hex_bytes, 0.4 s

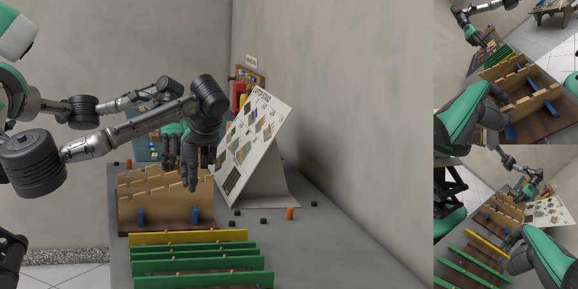R -41 371 1223, 0 100 0, -18 0 98, 18, tips 15 30 124, 23 63 126, 6 64 125, -10 40 66, -22 39 60. L -117 437 1604, -1 100 -9, -20 8 98, 12, tips 14 -32 124, 24 -58 126, 5 -58 125, -10 -43 56, -22 -41 51. Base. Camera 531, 1 23 97, 100 -3 0

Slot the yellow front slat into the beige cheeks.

800800800800800800CF68008008008008008008008008008008008008008008007FF7FA7AF800800800CE080C8178007FF7987EE80D7B580180381D86C803811833800800800
